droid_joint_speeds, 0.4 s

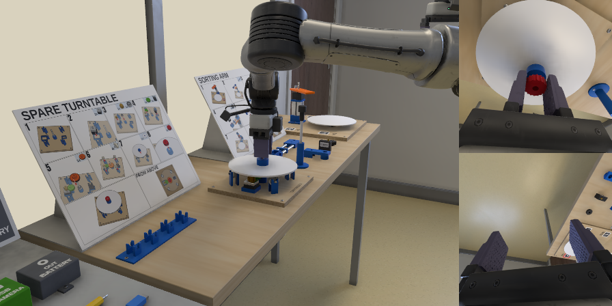R joints 114 -3 -94 64 -66 96 -113, 532 101 1175, 0 0 -100, 0 100 0, 94. L joints 46 104 -68 105 94 -67 -101, 307 620 899, 0 0 -100, 97 -24 0, 28. Torso joints 290. Base. Camera -776 643 1217, 96 6 -29, 6 -100 -1

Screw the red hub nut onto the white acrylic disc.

[0.01, 0.00, 0.00, -0.01, 0.01, 0.01, -0.01, 0.00, 0.02, 0.01, 0.00, 0.00, 0.00, -0.02, -1.82, 0.84, -0.007, 0.000, 0.000, 0.000]
